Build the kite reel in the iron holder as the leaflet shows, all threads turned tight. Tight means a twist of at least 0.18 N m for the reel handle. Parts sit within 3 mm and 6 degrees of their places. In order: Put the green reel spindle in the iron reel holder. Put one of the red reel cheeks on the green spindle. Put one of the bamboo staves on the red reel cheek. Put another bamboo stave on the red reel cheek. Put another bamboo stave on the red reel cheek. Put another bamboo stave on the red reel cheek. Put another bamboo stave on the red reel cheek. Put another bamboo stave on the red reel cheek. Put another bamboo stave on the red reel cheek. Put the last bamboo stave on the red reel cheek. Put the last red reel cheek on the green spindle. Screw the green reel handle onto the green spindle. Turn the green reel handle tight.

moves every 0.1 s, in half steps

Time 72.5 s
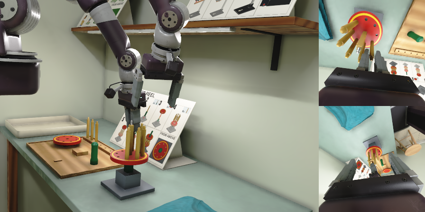C509 R501534449487594532408500461094e463427423 L486562497512599510439500579020e431454491

L491416513
L483428528
L468458556
L456490581500498500516
L453512589
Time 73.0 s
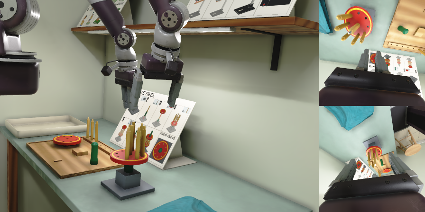C509 R500534449487594532408500461094e463427423 L480548508513599509439500579035e424442498

L453520589
L453526589
L453528587
L453530585
L451530588
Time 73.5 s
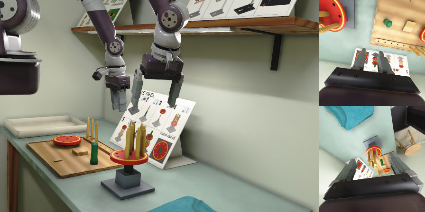C509 R500534449487594532408500461094e463427423 L468555532513599509439500579036e421443513

L453530589
L455530589
L453530587
L453530587
L455530587
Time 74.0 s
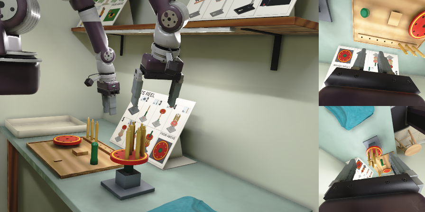C509 R500534449487594532408500461094e463427423 L456564556513599509439500579036e416450529

L455530587
L455528587
L455530587
L455530587500500500500
L455530585
